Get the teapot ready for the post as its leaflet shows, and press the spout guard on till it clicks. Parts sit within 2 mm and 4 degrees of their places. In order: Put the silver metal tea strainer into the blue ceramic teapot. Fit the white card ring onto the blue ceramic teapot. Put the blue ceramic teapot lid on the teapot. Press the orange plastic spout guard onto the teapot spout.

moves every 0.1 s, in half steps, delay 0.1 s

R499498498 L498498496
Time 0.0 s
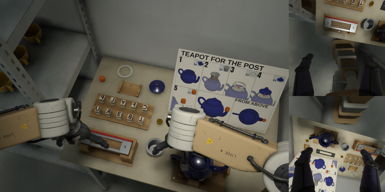C560 R517705320500600500400500506126t500426646i500574647e558625284 L441710330500600500600500495126t500575646i500426647e396630299

B500501497
B501502490
B503504480
B505507469
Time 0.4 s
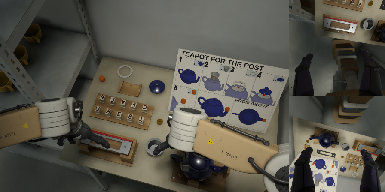C560 R518705319500600500400500508126t500426646i500574647e558625284 L443710330500600500600500493126t500575646i500426647e397630300

B506509459
B507511450
B508513443
B510514434
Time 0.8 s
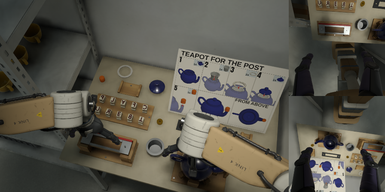C560 R525705315500600500402500521126t500426646i500574647e560625276 L452710336500600500598500480126t500575646i500426647e402630310

B511515429
B512517423
B512517420
B512517419
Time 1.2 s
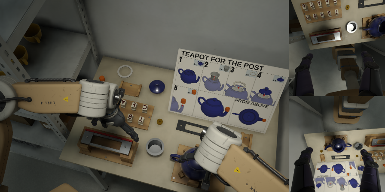C560 R537705305500600500410500543126t500426646i500574647e561625256 L471710342500600500590500457126t500575646i500426647e418630331

B513518416
B513518417
B512517419
B511516425
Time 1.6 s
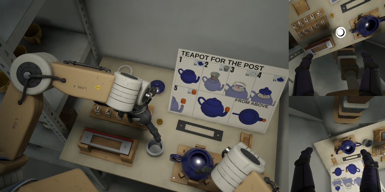C560 R545705293500600500421500562126t500426646i500574647e559625243 L488710344500600500579500439126t500575646i500426647e432630343

B511516429
B510514436
B509512442
B507511450
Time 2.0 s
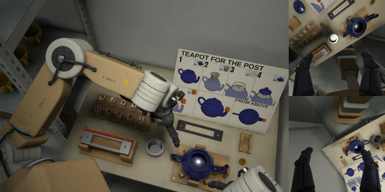C560 R550705281500600500435500576126t500426646i500574647e554625229 L505710342500600500565500424126t500575646i500426647e450630353

B505509461
B504507470
B503504480
B502502490
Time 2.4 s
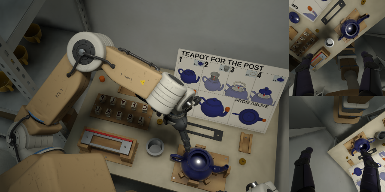C560 R552704274500600500444500583126t500426646i500574647e548625220 L514710340500600500556500417126t500575646i500426647e463630357

L499498498
hold
hold
L488518503503506497500t500497500i500504500
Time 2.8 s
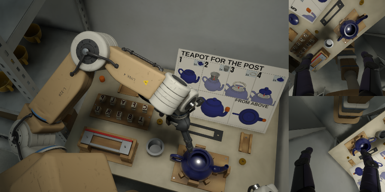C560 R552705274500600500445500583126t500426646i500574647e548625220 L515710340500600500556500417126t500575646i500426647e463630358

L482544508505514491500t500488500i500512500e488512527
L471572513509524485500t500488500i500512500
L463590515511530480500t500490500i500511500
L457604517509534476500t500493500i500511500
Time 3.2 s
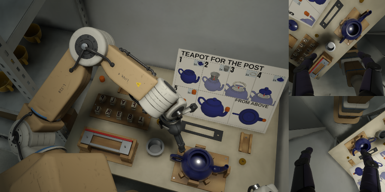C560 R552705274500600500445500583126t500426646i500574647e548625220 L511722342508600505545501411108t500563646i500438647e461632363

L455610518508536474500t500495500i500509500
L454616519506538473500t500495500i500504500
L455612518506538473500t500496500i500499500
L463606515504536474500t500498501i500511500
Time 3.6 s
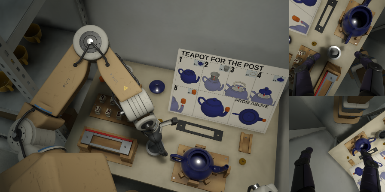C560 R552705274500600500445500583126t500426646i500574647e548625220 L503746346526596505520500402092t500556646i500447647e457646376

L470596511503532477500t500499500i500502500
L482574508501524482500i500502500
L489548505501514487500t500498499i500497500
L496522502501508493500
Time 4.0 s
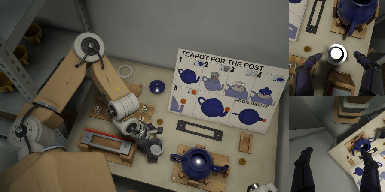C560 R552705274500600500445500583126t500426646i500574647e548625220 L498764348540592500500500400087t500554647i500450647e448666387

L500506500
hold
L499498498
hold
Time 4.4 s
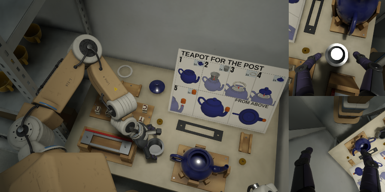C560 R552705274500600500445500583126t500426646i500574647e548625220 L498766348542591499497500400086t500552646i500449647e445670389

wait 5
L498494496
hold
hold
hold
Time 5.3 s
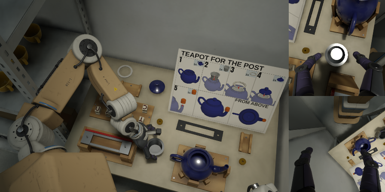C560 R552705274500600500445500583126t500426646i500574647e548625220 L498766348542591499497500400086t500552646i500449647e445670389

L499508498
L500522500
L498530501
L497532499
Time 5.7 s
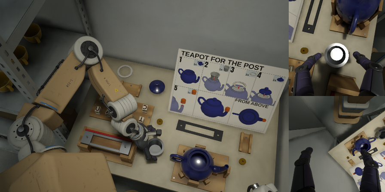C560 R552705274500600500445500583126t500426646i500574647e548625220 L498769348542591499497500400086t500552646i500449647e445672389

L497528499
L499520498
L499510498
hold
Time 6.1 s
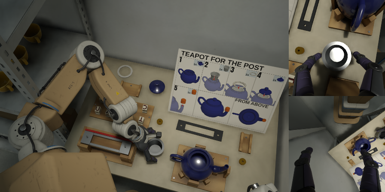C560 R552705274500600500445500583126t500426646i500574647e548625220 L498775348542591499497500400086t500552646i500449647e445677388

hold
hold
Lt500488500i500511500
hold
L499498498t500490500i500511500
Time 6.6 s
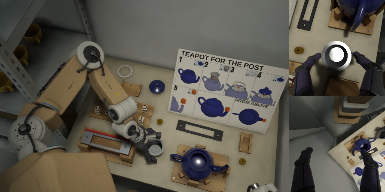C560 R552705274500600500445500583126t500426646i500574647e548625220 L498775348542591499497500400082t500550646i500451647e445678388

Lt500495500i500511500
Lt500497500i500512500
Lt500489500i500506500
Lt500498500i500502499
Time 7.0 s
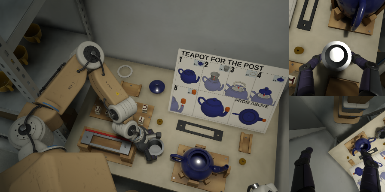C560 R552705274500600500445500583126t500426646i500574647e548625220 L498775348542591499497500400058t500540646i500465647e445678388

Lt500496499i500507498
Lt500495499i500515497
Lt500493499
Lt500491499i500515497
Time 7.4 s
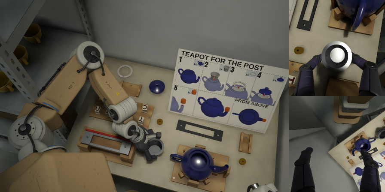C560 R552705274500600500445500583126t500426646i500574647e548625220 L498775348542591499497500400054t500537646i500466647e445678388

hold
Lt500491499
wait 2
L499474498
L504446498
